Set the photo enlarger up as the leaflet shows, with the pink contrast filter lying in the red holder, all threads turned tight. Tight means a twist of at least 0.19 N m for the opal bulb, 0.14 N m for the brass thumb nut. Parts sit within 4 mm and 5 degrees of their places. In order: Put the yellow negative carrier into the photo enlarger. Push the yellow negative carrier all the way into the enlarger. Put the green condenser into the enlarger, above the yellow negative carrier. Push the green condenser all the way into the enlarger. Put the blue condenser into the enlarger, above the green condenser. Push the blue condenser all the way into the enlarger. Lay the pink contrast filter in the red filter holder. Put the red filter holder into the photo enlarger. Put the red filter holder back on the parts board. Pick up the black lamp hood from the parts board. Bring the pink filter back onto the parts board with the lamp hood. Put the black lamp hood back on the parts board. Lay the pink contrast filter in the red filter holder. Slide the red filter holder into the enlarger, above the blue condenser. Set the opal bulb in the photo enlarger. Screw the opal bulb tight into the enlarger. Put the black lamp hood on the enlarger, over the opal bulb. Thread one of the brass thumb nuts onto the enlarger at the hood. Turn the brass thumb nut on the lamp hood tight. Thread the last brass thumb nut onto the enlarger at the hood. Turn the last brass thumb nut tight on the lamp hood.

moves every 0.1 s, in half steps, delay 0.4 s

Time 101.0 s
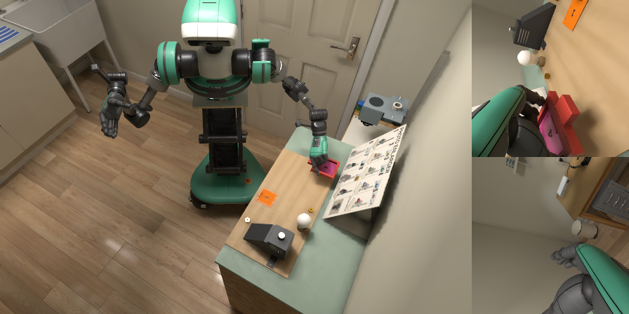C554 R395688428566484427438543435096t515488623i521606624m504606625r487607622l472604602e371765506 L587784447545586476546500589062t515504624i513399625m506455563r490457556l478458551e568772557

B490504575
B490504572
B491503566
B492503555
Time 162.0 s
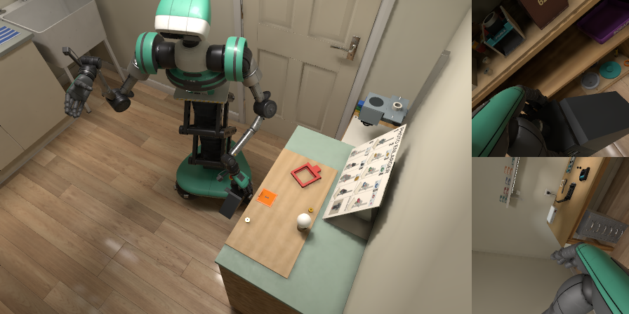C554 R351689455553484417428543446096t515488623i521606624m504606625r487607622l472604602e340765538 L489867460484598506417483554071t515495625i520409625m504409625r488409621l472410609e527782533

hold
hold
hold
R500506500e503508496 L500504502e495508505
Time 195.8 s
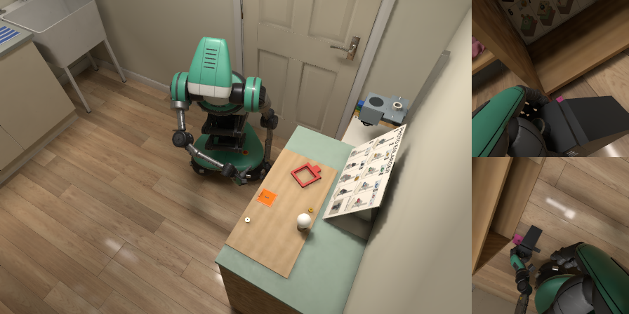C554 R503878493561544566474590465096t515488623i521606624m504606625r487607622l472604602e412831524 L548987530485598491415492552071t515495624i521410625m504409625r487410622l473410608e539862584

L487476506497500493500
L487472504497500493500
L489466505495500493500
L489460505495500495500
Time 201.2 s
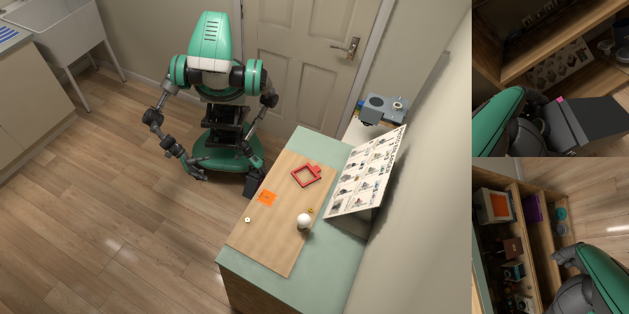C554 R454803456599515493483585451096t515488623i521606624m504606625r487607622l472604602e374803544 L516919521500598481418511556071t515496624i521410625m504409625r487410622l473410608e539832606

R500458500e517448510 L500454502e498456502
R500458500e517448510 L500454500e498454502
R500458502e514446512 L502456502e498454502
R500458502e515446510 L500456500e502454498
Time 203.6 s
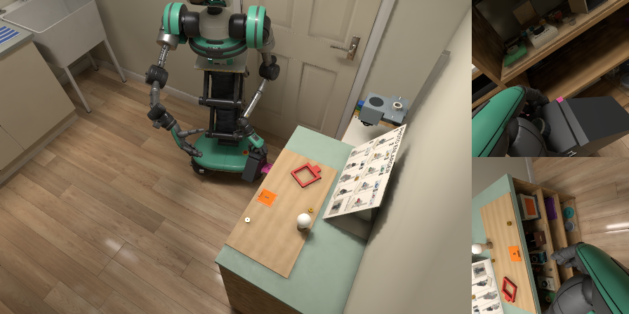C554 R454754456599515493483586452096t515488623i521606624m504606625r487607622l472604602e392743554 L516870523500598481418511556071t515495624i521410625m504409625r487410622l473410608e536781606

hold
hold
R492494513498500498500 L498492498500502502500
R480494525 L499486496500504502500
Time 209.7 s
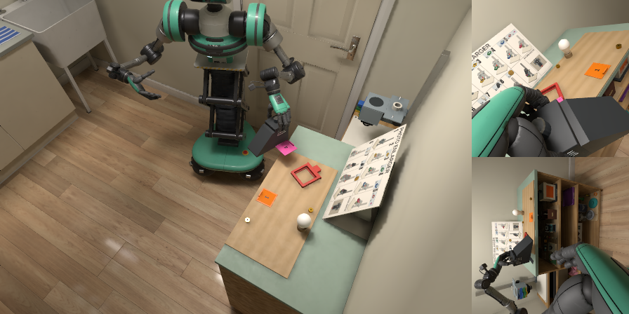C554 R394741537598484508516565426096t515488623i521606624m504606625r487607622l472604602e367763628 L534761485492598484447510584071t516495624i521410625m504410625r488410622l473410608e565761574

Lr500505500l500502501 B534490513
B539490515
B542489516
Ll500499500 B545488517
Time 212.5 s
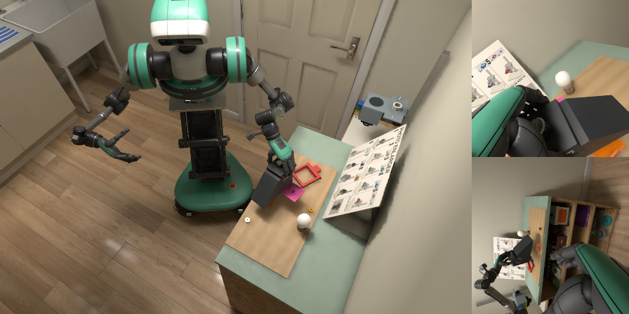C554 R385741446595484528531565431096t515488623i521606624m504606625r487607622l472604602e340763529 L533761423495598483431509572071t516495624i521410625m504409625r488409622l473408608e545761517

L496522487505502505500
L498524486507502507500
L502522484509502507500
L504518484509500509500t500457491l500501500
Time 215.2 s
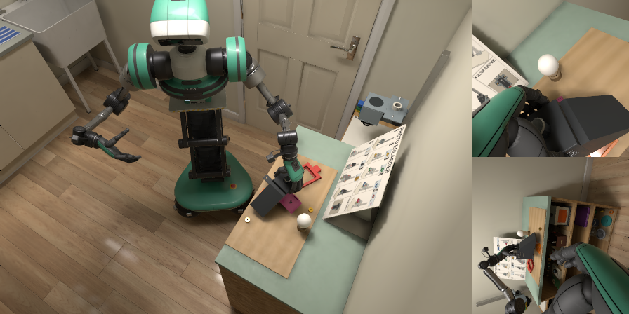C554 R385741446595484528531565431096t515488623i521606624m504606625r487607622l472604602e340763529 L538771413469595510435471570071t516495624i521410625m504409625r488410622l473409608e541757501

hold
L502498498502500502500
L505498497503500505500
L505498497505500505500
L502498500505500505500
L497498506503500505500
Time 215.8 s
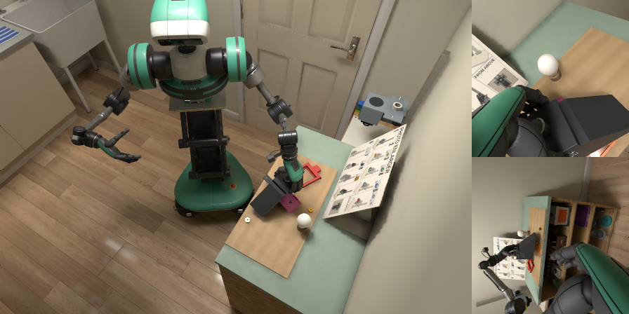C554 R385741446595484528531565431096t515488623i521606624m504606625r487607622l472604602e340763529 L538771413469594511435470570071t516495624i521410625m504409625r488410622l473409608e541757501

L493498509
L488498512
L486498516
L486498516
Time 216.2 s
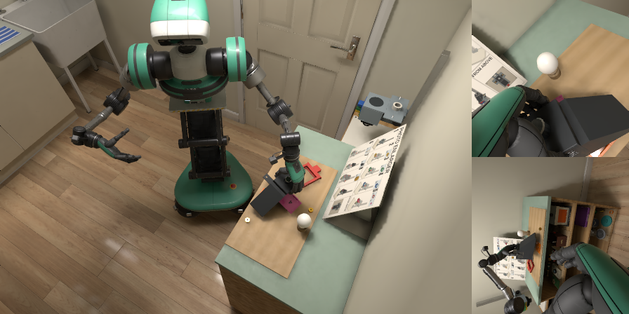C554 R385741446595484528531565431096t515488623i521606624m504606625r487607622l472604602e340763529 L539771413466593514436466569071t516495624i521410625m504409625r488410622l473409608e541756499

L486496514
L486496514
L484496514
L484498516
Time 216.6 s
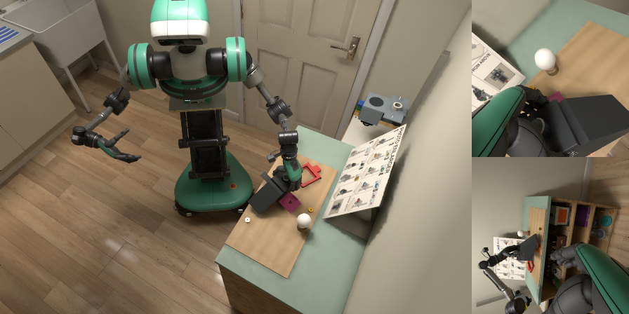C554 R385741446595484528531565431096t515488623i521606624m504606625r487607622l472604602e340763529 L536771416466593514436466569071t516495624i521410625m504409625r488410622l473409608e541758501

L486498516
L486498516
L486496514
L484496514
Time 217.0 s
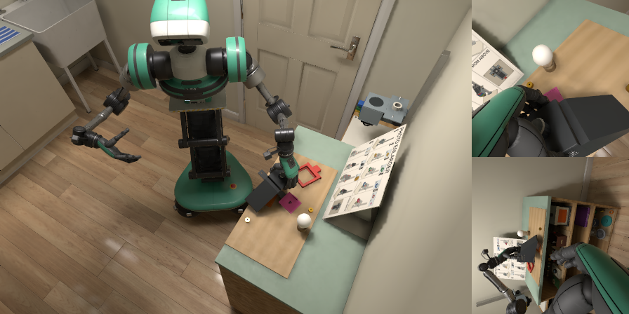C554 R385741446595484528531565431096t515488623i521606624m504606625r487607622l472604602e340763529 L533771418466593514436466569071t516495624i521410625m504409625r488410622l473409608e540759502

L486494514498500498500
L486492512496500497500t498457491
L490494511
L493494507498500500500
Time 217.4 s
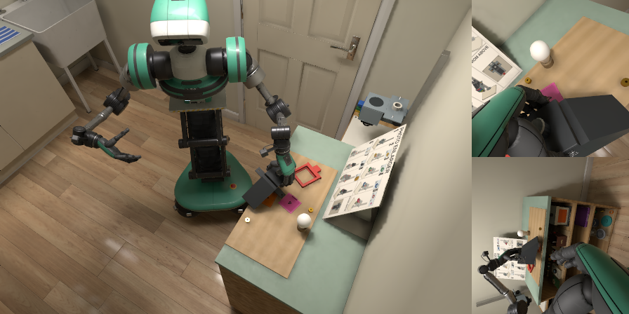C554 R385741446595484528531565431096t515488623i521606624m504606625r487607622l472604602e340763529 L530771421466593514436466569071t516495624i521410625m504409625r488410622l473409608e540761505

hold
hold
hold
L497492495496502497500
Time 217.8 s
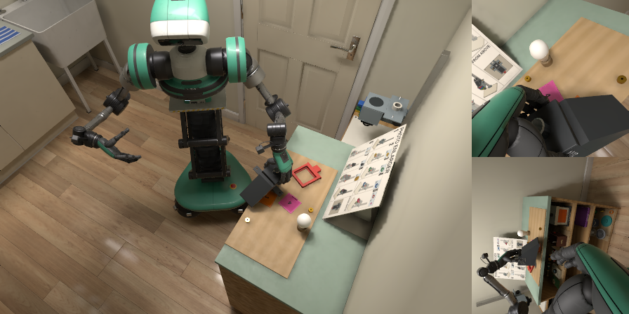C554 R385741446595484528531565431096t515488623i521606624m504606625r487607622l472604602e340763529 L528770423467594513436468570071t515495624i521410625m504409625r488409622l473408608e540761506

L493484491493504495500
L487476480489508490500
L480472467488512488500
L473476450484518488500
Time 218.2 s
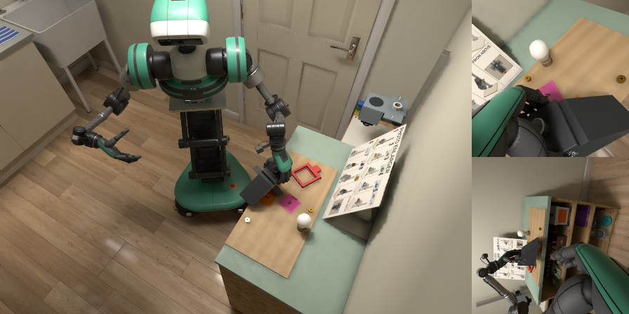C554 R385741446595484528531565431096t515488623i521606624m504606625r487607622l472604602e340763529 L528769423468594512436469570071t515495624i521410625m504409625r488409622l473408608e540761506

L471482433483522490500
L471490421483524490500
L472496415485526492500
L476500414487526492500
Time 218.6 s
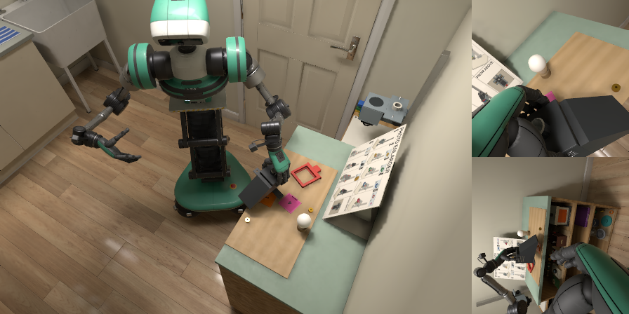C554 R385741446595484528531565431096t515488623i521606624m504606625r487607622l472604602e340763529 L525765418476597507438479576071t515495624i521410625m504409625r488409622l473408608e540760504

L484502415487526494500
L498504417488526496500
L512508419492524499500t500457491r500505500l500501500
L525510421496522499500
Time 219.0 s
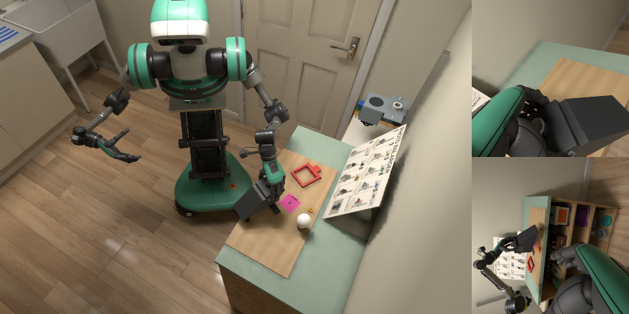C554 R385741446595484528531565431096t515488623i521606624m504606625r487607622l472604602e340763529 L519764399484599501454492588071t514495624i521410625m504409625r488409622l473408608e536756493

L531512424498522502500
L532514430498522502500
L529516436496520501500
L523520451498514500500
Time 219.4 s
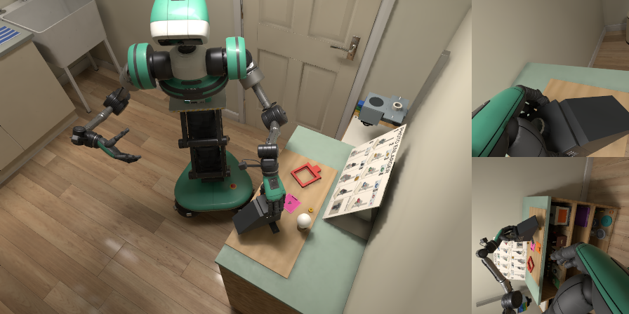C554 R385741446595484528531565431096t515488623i521606624m504606625r487607622l472604602e340763529 L520766383487599499470497595071t514495624i521410625m504409625r488409622l473408608e533751484

L517524468498508500500t501457492
L508526485498504500500
L503524494498502502500
L500518498
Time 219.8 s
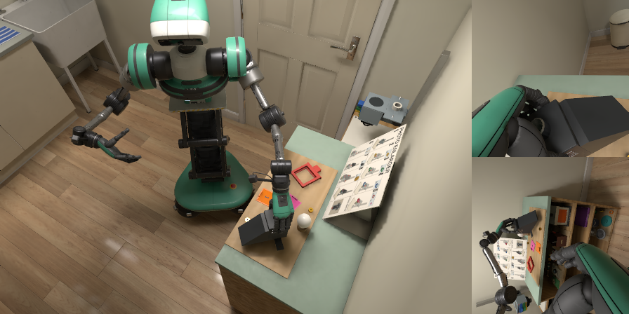C554 R385741446595484528531565431096t515488623i521606624m504606625r487607622l472604602e340763529 L525769371486599500483497599071t514495624i521410625m504409625r488409622l473408608e530744477

L500514500
L500506502
L500504502
hold
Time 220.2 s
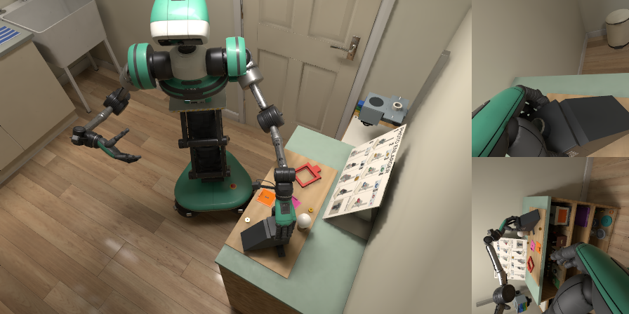C554 R385741446595484528531565431096t515488623i521606624m504606625r487607622l472604602e340763529 L527775367486599500486498599071t515495624i521410625m504409625r488409622l473408608e528742474

hold
hold
L500498500500500500500t501467496i500517500m501509500r500503500
Lt500488500i500506500m500503500r500501500
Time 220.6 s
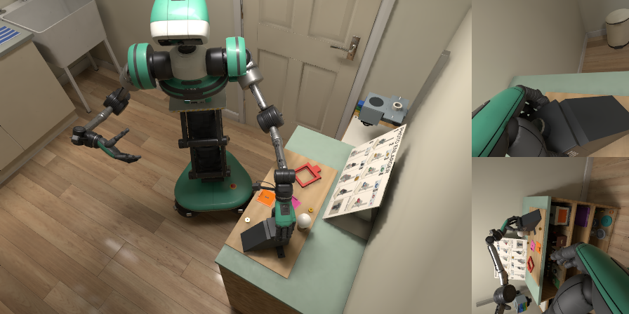C554 R385741446595484528531565431096t515488623i521606624m504606625r487607622l472604602e340763529 L527777367486599500486498599071t515495624i521410625m504409625r488409622l473408608e528743475

L500498502t500501500i500499500m500499500r500499500l500499500
Lt499501500m500498500r500498500l500498499
Lt499501500i500498500m500497500r500497500l500497499
Lt499501500i500498500m500497500r500497500l500496498
L501490504t500505500i500494500m500495500r500494500l499493497
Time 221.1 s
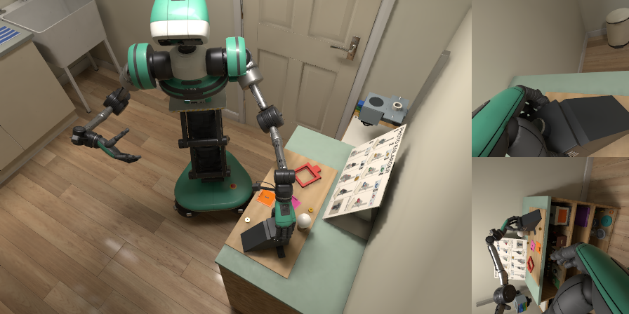C554 R385741446595484528531565431096t515488623i521606624m504606625r487607622l472604602e340763529 L527777367486599500486498599073t516497624i521409625m504409626r488409622l473409608e527743475

L503480507t500510500i500489500m500490500r500489500l499492496
L506462513t501513499i500489499m500488500l499493497
L508446517i500493499r500492500l499493497
L509438521r500496500l499493497
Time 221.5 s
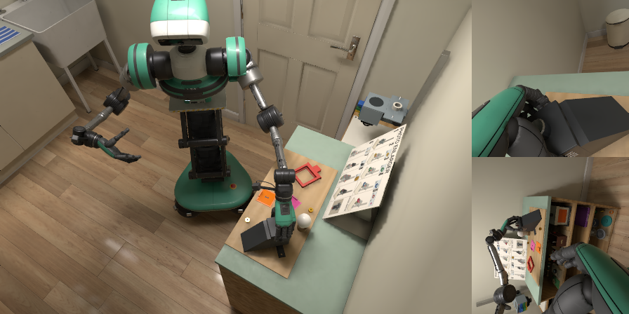C554 R385741446595484528531565431096t515488623i521606624m504606625r487607622l472604602e340763529 L527776368486599500486498599079t515500624i521406625m504405626r488405622l474407608e528743475

L507440521i500499500l499494497
L508454517
L505468509
L501484504
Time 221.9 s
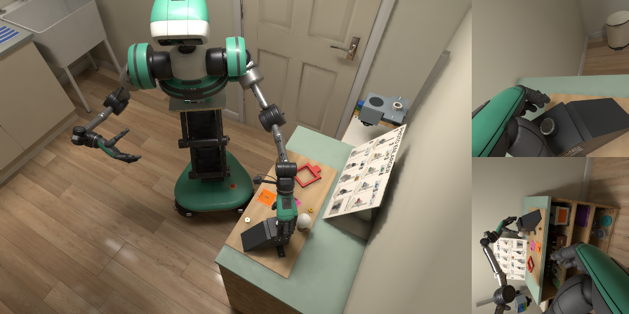C554 R385741446595484528531565431096t515488623i521606624m504606625r487607622l472604602e340763529 L528766371486599500486498599096t515512623i521395624m504394626r488394622l473399604e531742476

hold
Lt499500500
hold
hold
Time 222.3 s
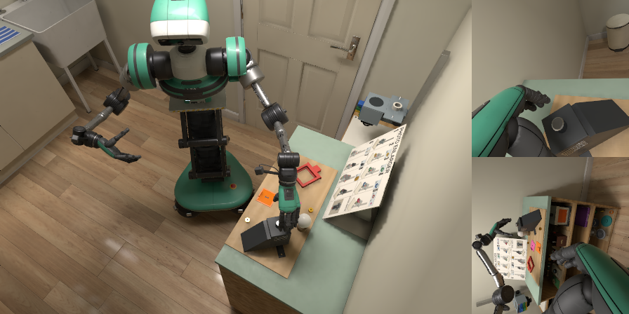C554 R385741446595484528531565431096t515488623i521606624m504606625r487607622l472604602e340763529 L529759373486599500486498599096t516513623i521396625m504394626r488393622l472395602e532741476

Lm500505500r500501500
Li497499499m500526496r500519501l500506503
Li495499499m500552478r501552487l503533507
Lm502555455r502562462l506560489
Lm502536458r502545446l506559461
Li499496499r502517457l504532453
Ll501506469
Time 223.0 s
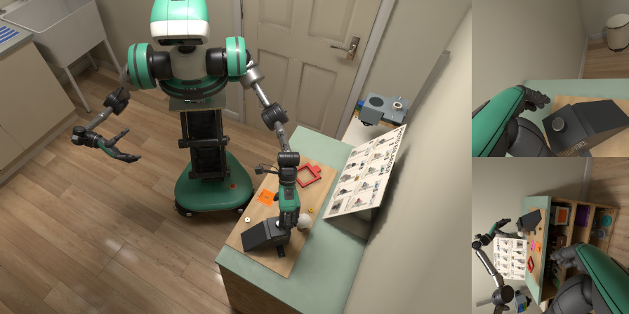C554 R385741446595484528531565431096t515488623i521606624m504606625r487607622l472604602e340763529 L529759373486599500486498599096t515513623i520396625m504401625r488397622l472397603e532741476

Lm500501494r500500494l500499487
L502500500t500498501i499502501r500500498
L505502507500504498500t500492502i499508502
L508506513500510498500t500488502i499511502
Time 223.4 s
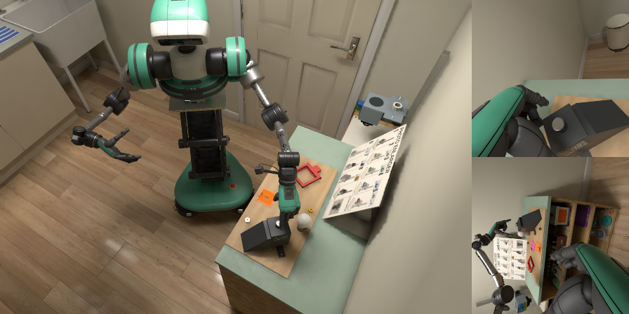C554 R385741446595484528531565431096t515488623i521606624m504606625r487607622l472604602e340763529 L529759373486599500486498599072t515513623i516396624m506456580r490460570l478462568e532741476

L514512526500518498500t500487501i500512501
L521520537501526496500t500490500
L528526546499532496500
L529532551499534496500i500505491
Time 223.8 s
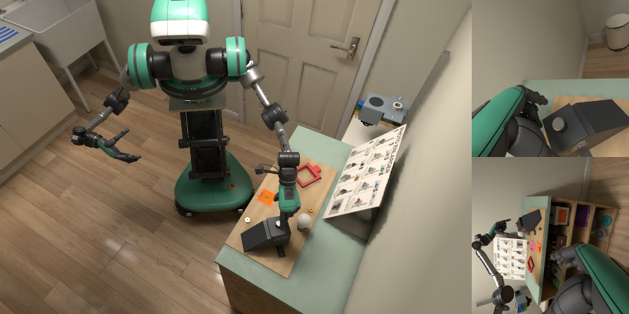C554 R384741446595484528531565431096t515488623i521606624m504606625r487607622l472604602e340763529 L530759374487599500488498599065t515509624i515401626m506457575r490460566l479461560e533741477

L531536551499536496500t500500497i500508486
L531538551499536496500t501496494i501510483
L531542553499536496500t501490486i501509488e532512545
L529546553499536496500t501489484i502510495
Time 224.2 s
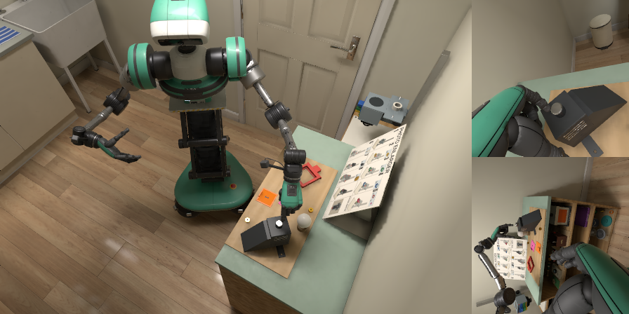C554 R385741446595484528531565431096t515488623i521606624m504606625r487607622l472604602e340763529 L535764382490599502507499600047t515496626i515410626m506457575r490460566l479462560e539745485

L531550553499536496500t500491487i501510499
L529554551499536496500t500490494i501511500
L531558551497534495500t501490498i501505500
L529560551497534495500t502489499i501505500
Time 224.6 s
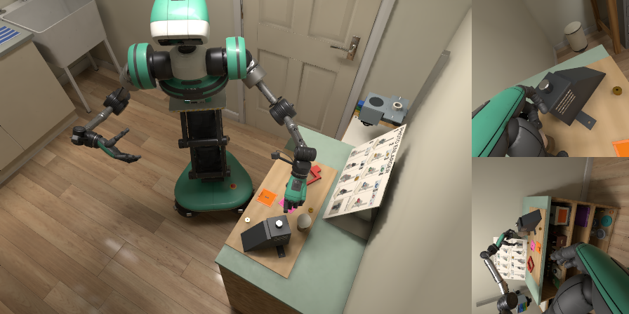C554 R384741446595484528531565431096t515488623i521606624m504606625r487607622l472604602e340764529 L541772393494600503532499595033t516489616i516424608m506457575r490460566l479462560e545748494

L529560551497534495500t501492499
L526558546499532496500t500498500i500502499l500499499
L521546535498524498500t500498498i501509496m500499498r500500498l500499498
L515530522500516500500t500501500i500501500m500499500r500500499l500500499
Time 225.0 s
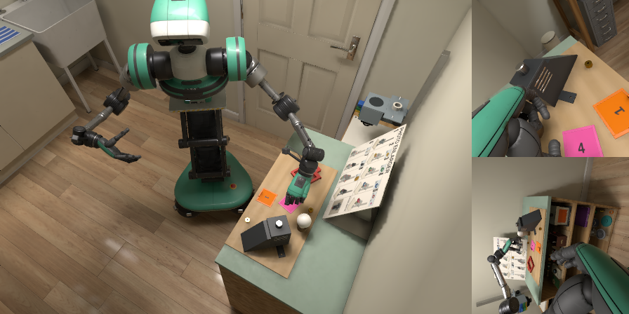C554 R385741446595484528531565431096t515488623i521606624m504606625r487607622l472604602e340763529 L546782402497600502552500586018t516478607i517434608m506457575r490460566l479462560e548750500

L507514511500508500500t500499499i500502499
Lt500499501i499496502r500500501
hold
L500500500
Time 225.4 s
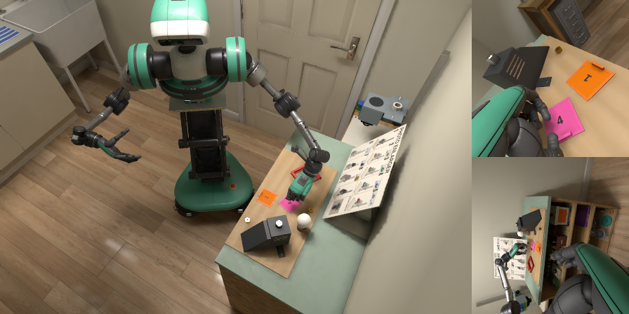C554 R385741446595484528531565431096t515488623i521606624m504606625r487607622l472604602e340763529 L552794411500600500570500572008t517471606i518439606m506457573r490460565l479461559e550752506

hold
hold
hold
L500500500
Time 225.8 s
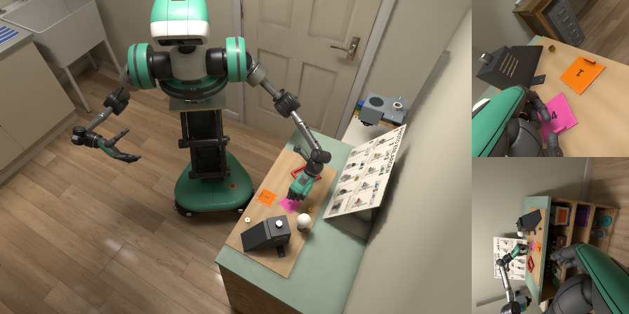C554 R385741446595484528531565431096t515488623i521606624m504606625r487607622l472604602e340763529 L553795412500600500571500570009t517470607i518437608m506456574r490460566l479461559e550752506

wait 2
L500506500
L502512498500502500500
L502522498
L504528499
L504532499
L502528498
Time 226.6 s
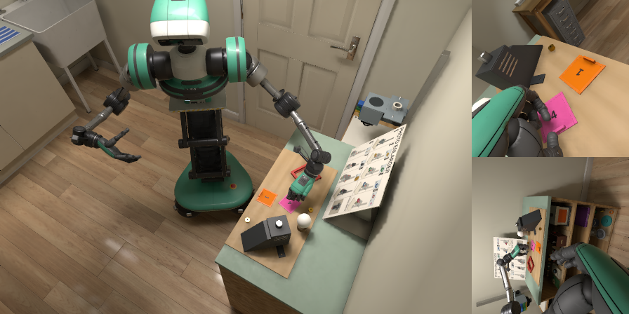C554 R385741446595484528531565431096t515488623i521606624m504606625r487607622l472604602e340763529 L553797412500600500572500570009t517470607i518437608m506456574r490460566l479461559e549752506

L500520500
L500512500
L502510502
L502508502502502500500
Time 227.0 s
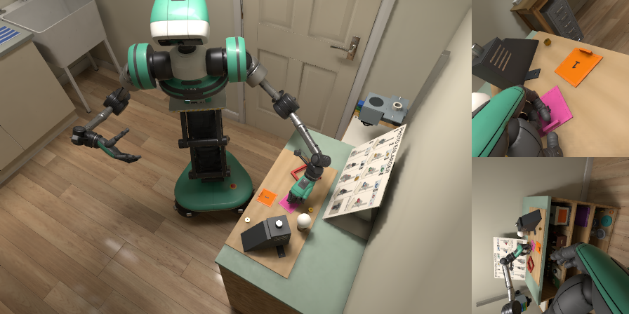C554 R385741446595484528531565431096t515488623i521606624m504606625r487607622l472604602e340763529 L554803412499600500572500569009t517470607i518437608m506456574r490460566l479461559e548753505

L502508502
Li500499502
Lt500497500i500501502
Lt500495500i500503501
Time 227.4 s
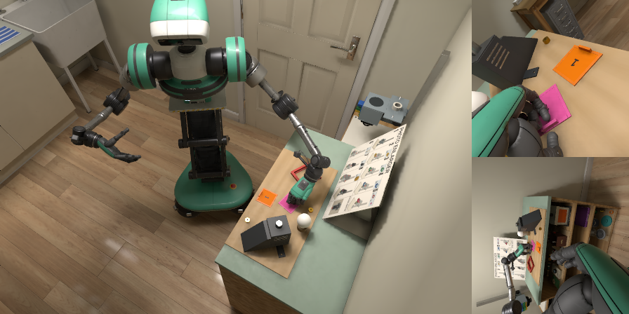C554 R384741446595484528531565431096t515488623i521606624m504606625r487607622l472604602e340763529 L554804412499600500572501569008t517470607i518437607m506456574r490460566l479461559e547753504

Li500504501
Li500504501
Lt500498500i500504501
Li500504501
Lt500498500i500504501
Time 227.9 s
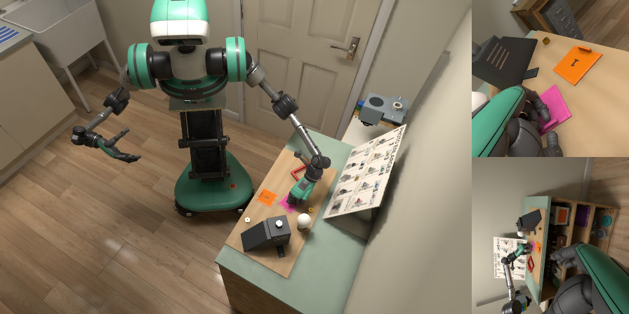C554 R384741446595484528531565431096t515488623i521606624m504606625r487607622l472604602e340764529 L553803411499600500573501569005t517467607i518439607m506456574r490460566l479461559e547753504

Lt500498500i500504501
Lt500497500i500499501
Lt500497500
Lt500496500
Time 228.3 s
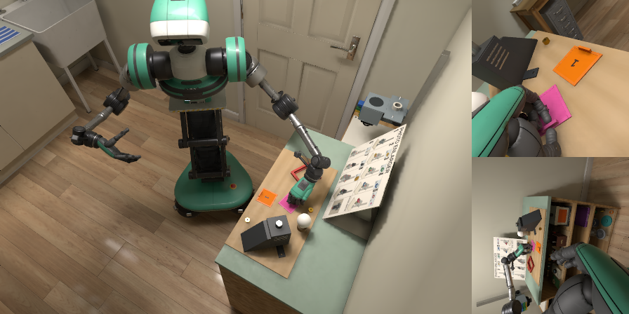C554 R384741446595484528531565431096t515488623i521606624m504606625r487607622l472604602e340763529 L553803411499600500573501569000t517464607i519442607m506456574r490460566l479461559e547753504

Lt500501499
Lt500499498i500502500m500500499r500500499
Lt500497497i500504499m500500497r500500497l501500497
Lt501496498
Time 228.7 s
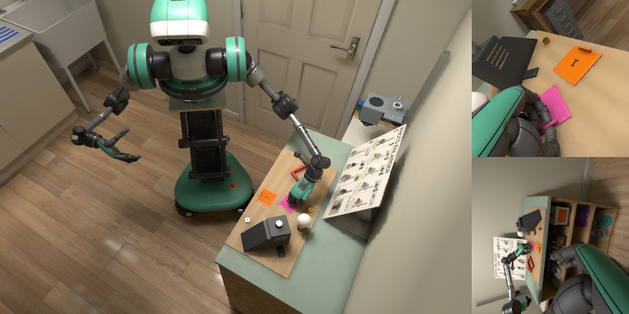C554 R384741446595484528531565431096t515488623i521606624m504606625r487607622l472604602e340763529 L554804411499600500572501569000t517461607i519443606m506456574r490460566l479461559e547753504

L502504502m500500497r500500497
L502500502m500500497r500500497l501499497
L502492502m500500497
L502484502m500500497r500500497
L502466502m500500497r500500497l500500498
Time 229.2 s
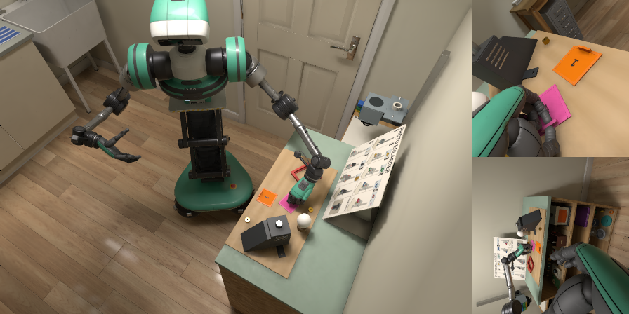C554 R384741446595484528531565431096t515488623i521606624m504606625r487607622l472604602e340763529 L553804411499600500573501569000t517462606i519444606m506456572r490460563l479461557e547753504

L500454500
L500456500m500500497r500499497l500500498
L500466500
L500482500m500500497l500499499
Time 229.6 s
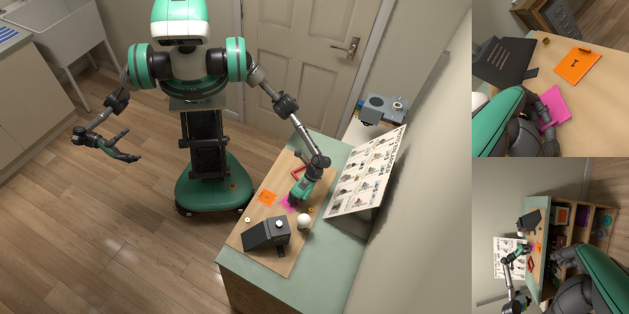C554 R385741446595484528531565431096t515488623i521606624m504606625r487607622l472604602e340764529 L554802412499600501573500569000t517462606i519444607m506456568r490460560l479460554e548753505

hold
Lm500499498r499499499
hold
L502500502r499499499l500499499
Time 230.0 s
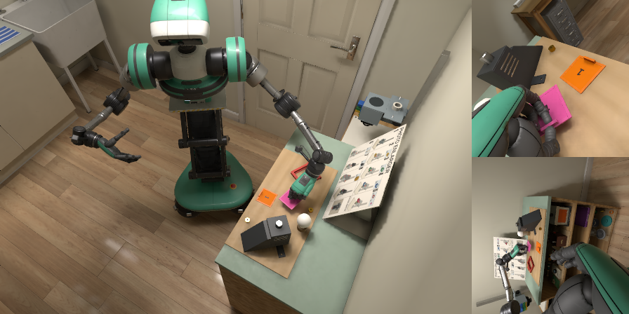C554 R385741446595484528531565431096t515488623i521606624m504606625r487607622l472604602e340763529 L554794412499600500572500569000t517462606i519444607m506456565r491459557l479460552e550751505

L508498513500502498500
L516498529499506496500
L531498553499510492500
L544498575500514488500
L552496588498518484500
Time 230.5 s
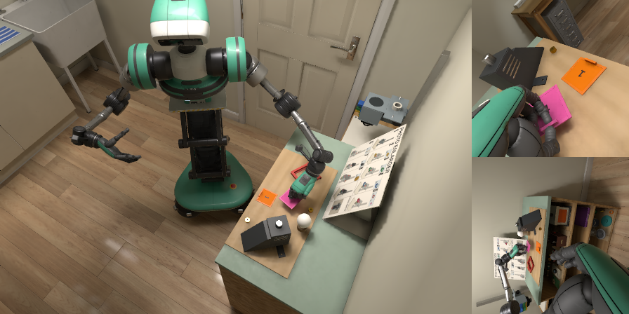C554 R385741446595484528531565431096t515488623i521606624m504606625r487607622l472604602e340763529 L554793412499600501573500569000t517462606i519444607m506455563r490458556l478459551e550751505

L555496593498520484500
L554496591498518486500
L551498584500516486500
L539498566499514490500
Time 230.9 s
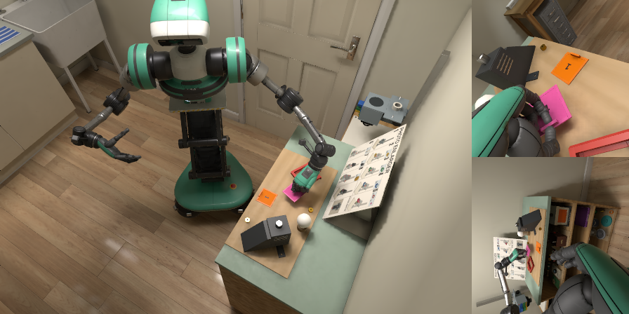C554 R385741446595484528531565431096t515488623i521606624m504606625r487607622l472604602e340763529 L560793421505600500577496564000t517462606i519444607m506455563r490458556l478458551e554750513

L526500544501510492500
L513500520
hold
hold
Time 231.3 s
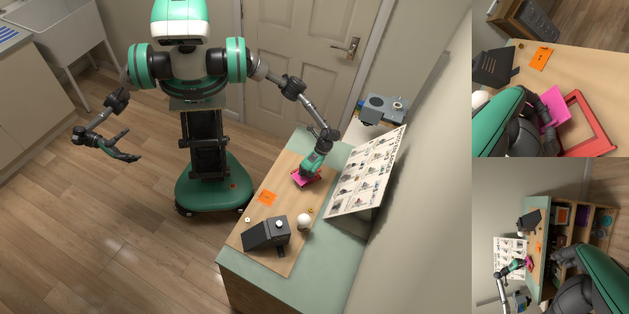C554 R385741446595484528531565431096t515488623i521606624m504606625r487607622l472604602e340763529 L573792441517598496584488553000t517462606i519444607m506455563r490458556l478458551e559746532

hold
L502506498
L505512495
L507518493500502500500
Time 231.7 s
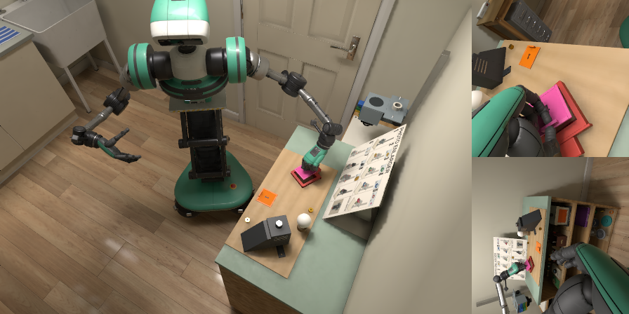C554 R385741446595484528531565431096t515488623i521606624m504606625r487607622l472604602e340763529 L575792445519598496585486550000t517462606i519444607m506455563r490458556l478458551e560746534

L507518493
L505516495
L500512498498500500500
L494506501
